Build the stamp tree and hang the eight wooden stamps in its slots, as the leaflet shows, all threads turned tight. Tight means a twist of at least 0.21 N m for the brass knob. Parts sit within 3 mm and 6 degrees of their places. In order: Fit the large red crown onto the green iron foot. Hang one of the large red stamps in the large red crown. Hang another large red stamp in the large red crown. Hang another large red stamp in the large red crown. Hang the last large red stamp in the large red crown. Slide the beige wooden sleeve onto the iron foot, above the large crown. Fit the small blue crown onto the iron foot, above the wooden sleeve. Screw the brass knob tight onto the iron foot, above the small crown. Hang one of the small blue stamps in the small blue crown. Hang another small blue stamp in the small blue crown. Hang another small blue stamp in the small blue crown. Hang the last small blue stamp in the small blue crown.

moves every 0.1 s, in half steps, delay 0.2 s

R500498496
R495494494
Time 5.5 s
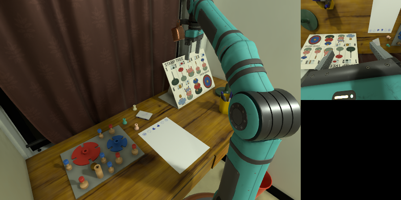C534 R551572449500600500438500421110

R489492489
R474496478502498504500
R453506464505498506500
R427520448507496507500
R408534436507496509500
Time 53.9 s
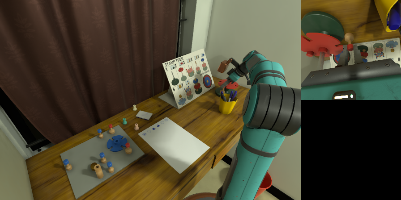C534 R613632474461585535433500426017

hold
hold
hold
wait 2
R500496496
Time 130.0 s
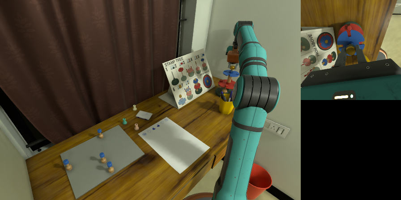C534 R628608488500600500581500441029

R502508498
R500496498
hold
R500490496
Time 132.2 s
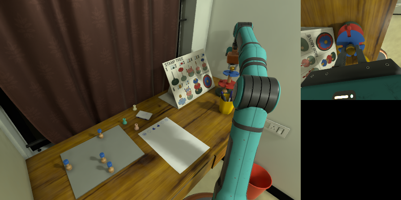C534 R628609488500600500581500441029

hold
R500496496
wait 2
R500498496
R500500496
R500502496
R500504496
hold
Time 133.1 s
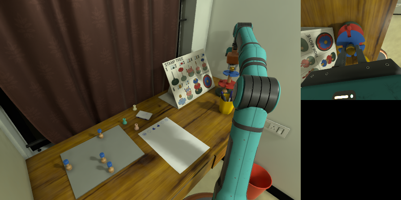C534 R628610488500600500581500441029

R500502496
R500496496
hold
hold
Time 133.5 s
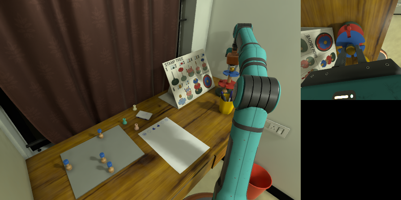C534 R628610488500600500581500441029

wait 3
R500496496500546500500
R500496496500590502500
R500496496500628502500
R500496496500642502500
R500496496500648500500
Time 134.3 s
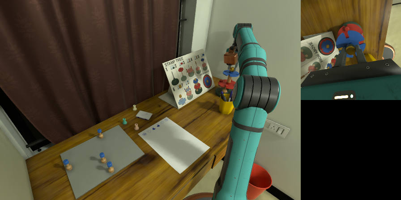C534 R628610488500600500562500422029

R500496496500650500500
R500496496500650500500
R500496496500652500500
R500496496500652500500
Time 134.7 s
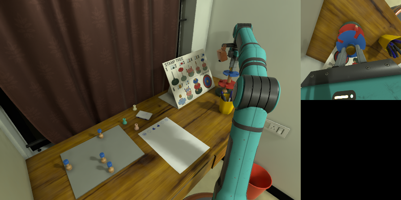C534 R628611488500600500488500401029

R500496496500652500500
R500496496500650500500
R499496494500650500500
R499496494500650500500
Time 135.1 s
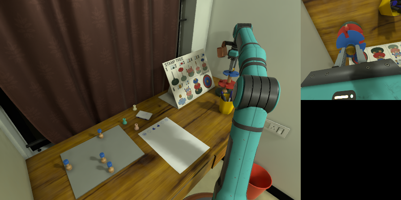C534 R628611488500600500420500441029

R499496494500652500500
R499496494500652500500
R497496494500652500500
R497496494500652500500
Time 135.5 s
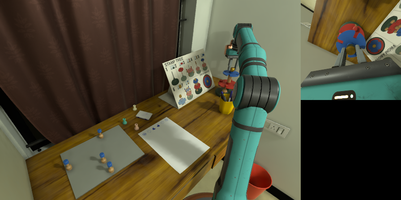C534 R629611488500600500402500517029

R497496494500650500500
R498496496500650500500
R498496496500650500500
R500496496500652500500
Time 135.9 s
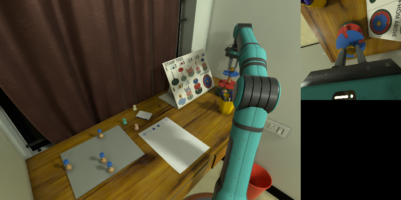C534 R629611488500600500445500584029

R500496496500652500500
R500496496500652500500
R498496496500650502500
R498496496500650502500
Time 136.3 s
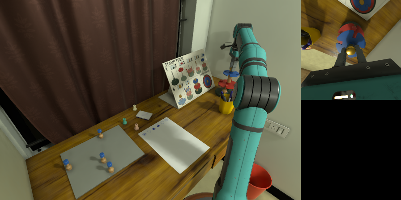C534 R629611488500600500533500594029

R498496496500650502500
R498496496500652500500
R498496496500644500500
R498496496500606500500
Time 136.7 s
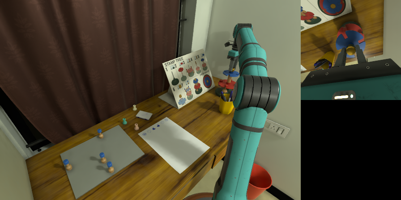C534 R629611488500600500586500550029

R500496496500562502500
hold
hold
R498496496500504500500
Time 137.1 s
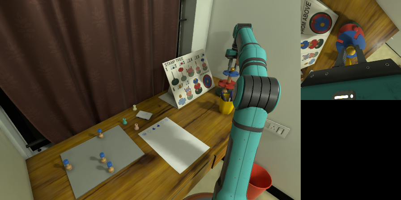C534 R629611488500600500600500497029

hold
hold
R500496496500500500500
hold
hold
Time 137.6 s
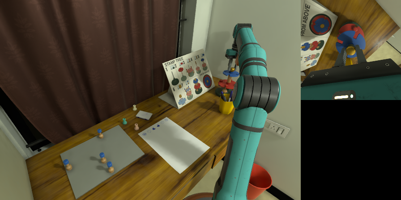C534 R629611488500600500600500495029

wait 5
R500496496500500500513
hold
hold
R502498498500472500500
R500498498500428500500
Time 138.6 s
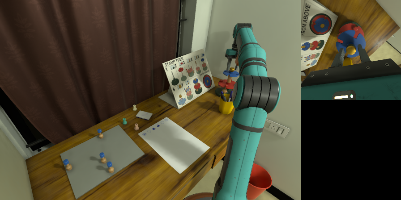C534 R628611488500600500600500495042

R500498496500388500500
R500498496500364500500
R500498496500356500500
R500498496500352500500
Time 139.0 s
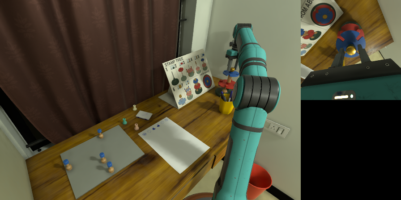C534 R628611488500600500594500533042

R500498498500352500500
R500496498500350500500
R500496498500350500500
R500496496500350500500
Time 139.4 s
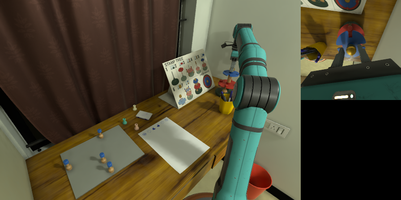C534 R628611488500600500533500595042

R500498496500350500500
R502498496502350500500
R502498496502352500500
R502496496500352500500
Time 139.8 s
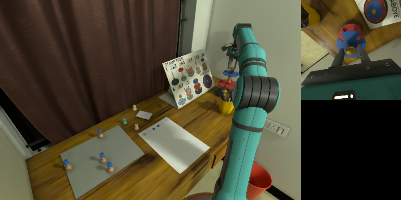C534 R628611488500600499463501593042

R500496496500352500500
R500496498500350500500
R500496498500350502500
R500496498500350502500
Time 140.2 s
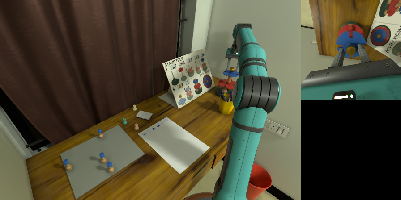C534 R628611488500600500407500537042

R502498498500350500500
R502498496500350500500
R500498496500350500500
R500496496500350500500
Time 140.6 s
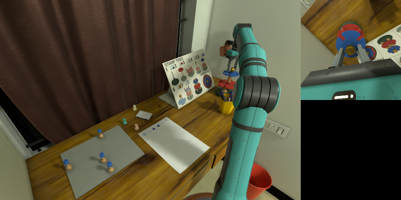C534 R628611488500600500414500448042

R500496498500352500500
R502496498500352500500
R502498498500352500500
R502498498500350500500
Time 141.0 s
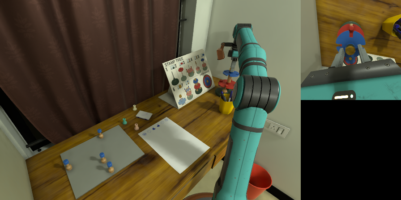C534 R628611488500600500469500405042

R500498496500350500500
R500496496500350500500
R500496496500378500500
R500496498500422500500
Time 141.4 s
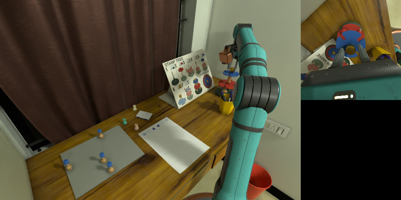C534 R628611488500600500556500417042

hold
hold
hold
R502498496500500500460
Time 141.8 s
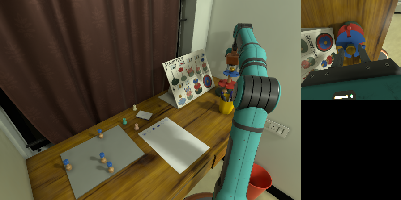C534 R628611488500600500581500441042

R502498496500500500460
R500498496500500500470
hold
hold
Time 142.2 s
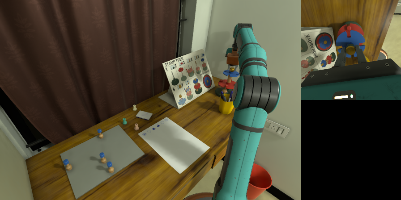C534 R628611488500600500581500441029

R500498498500528500500
R500498498500572500500
R500498498500614500500
R500498498500636500500
R500498496500644500500
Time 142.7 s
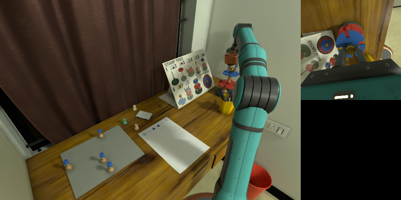C534 R628611488500600500567500426029

R500498496500648500500
R500498496500650500500
R500498496500650500500
R500498496500650500500
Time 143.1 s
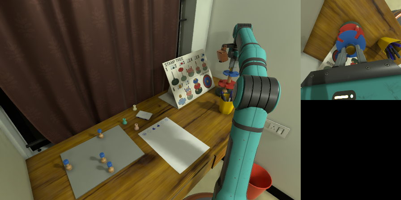C534 R628611488500600500496500400029

R500498496500650502500
R499498494500650502500
R499498494500650500500
R499498494500650500500
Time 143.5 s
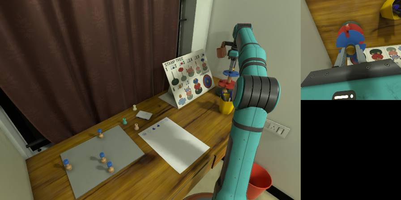C534 R628611488500600500418500443029

R499498494500650500500
R499498494500650500500
R499498494500648500500
R497498494500648500500
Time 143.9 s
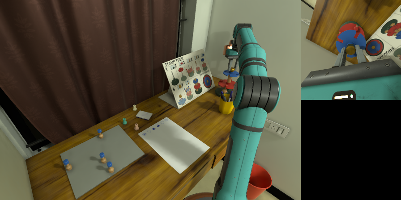C534 R629611488500600500401500511029

R497498494500650500500
R497498494500650502500
R497498494500650502500
R497498494500650502500
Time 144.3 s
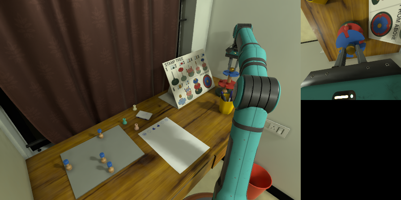C534 R629611488500600500448500585029

R497498494500650502500
R497498494500650502500
R498498496500650502500
R498498496500650502500
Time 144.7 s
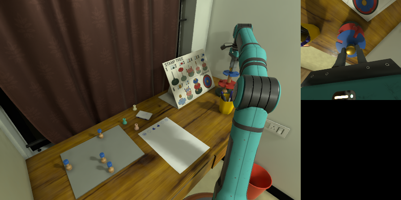C534 R629611488500600500516500599029

R498498496500648502500
R498498496500648502500
R498498496500648500500
R498498496500622500500
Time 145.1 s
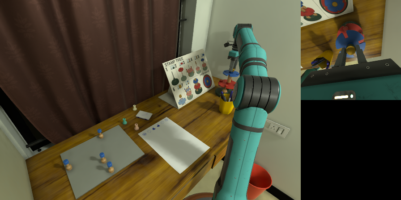C534 R629611488500600500583500556029

R498498498500578500500
hold
hold
hold
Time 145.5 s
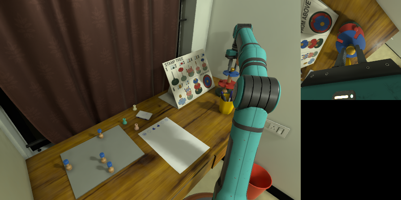C534 R629611488500600500600500498029

hold
R500498498
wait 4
R500498498500500500513
hold
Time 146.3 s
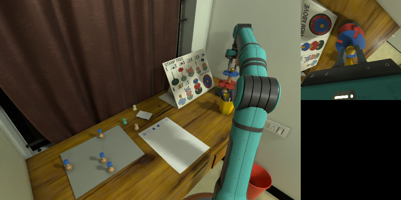C534 R629611488500600500600500495029

hold
R502496496
R502496496500478500500
R500496496500436500500
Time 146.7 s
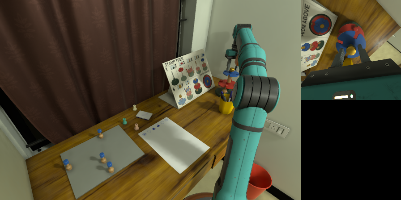C534 R628611488500600500600500495042

R498498496500394500500
R498498496500368502500
R500496496500356502500
R502496498502352500500
